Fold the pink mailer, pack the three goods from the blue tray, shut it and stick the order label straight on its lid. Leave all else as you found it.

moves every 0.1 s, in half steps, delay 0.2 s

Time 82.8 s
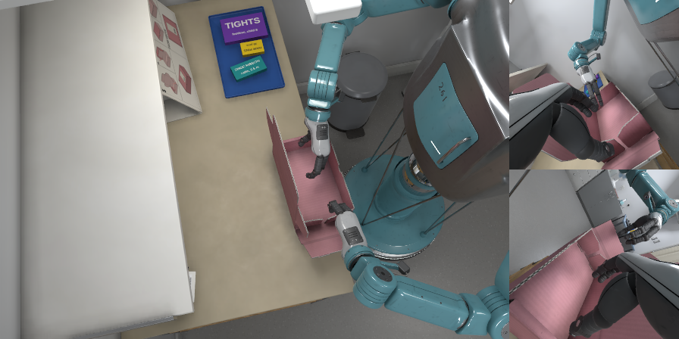C569 R533763357471595489525496403084t515497624i522596625m504596625e563719454 L551746305492594534529535411061t515491624i521415625m504415625e624721253

R500566494510502466500 L540510399532476512500
R501544498 L540512401530474513500
R500528500503500497500 L540532416528474517500
R499524502 L537562440526472518500
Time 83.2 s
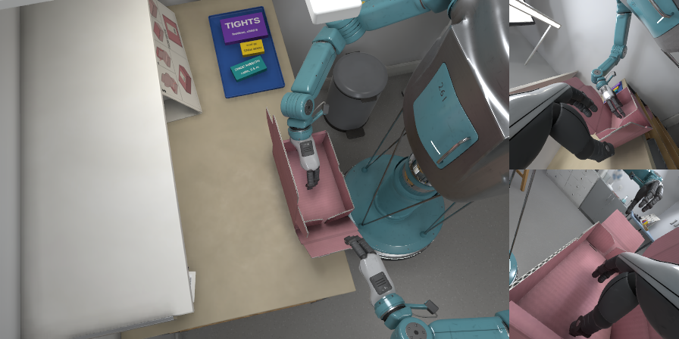C569 R534778355501600497523497403084t515497624i522596625m504596625e560721440 L560746283475580555539560431061t515491624i521415625m504415625e648721251

R499518502 L529588471525470522500
R501518504t500502500 L521602500522470523500
L503594532513476520500
Rm499502501 L482570559501484517500e502540563
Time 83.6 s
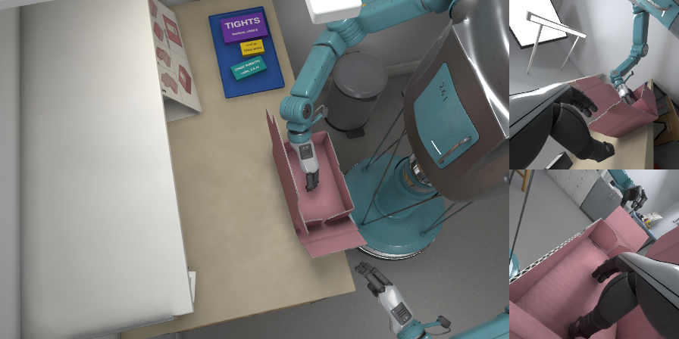C569 R534780355500600498524498403085t515495624i522596625m505595625e560722439 L565758275454565561541576449061t515491624i521415625m504415625e655728260

Rt500503501 L479540556495492511500
Rt500504501 L490516528
L496504505
Rt500504501m499502501
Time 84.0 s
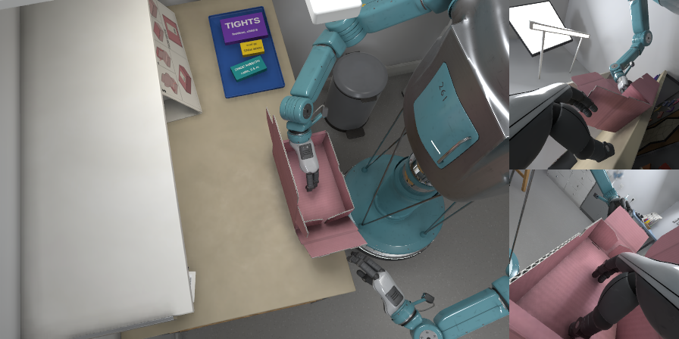C569 R534780355500600498524498403085t515496624i522596625m504596625e560722439 L563770285442558557537581455061t515491624i521415625m504415625e655737274

hold
Rt500505501
Rm499503501
hold
Rt500505501 L496500499
hold
Rt499506501
hold
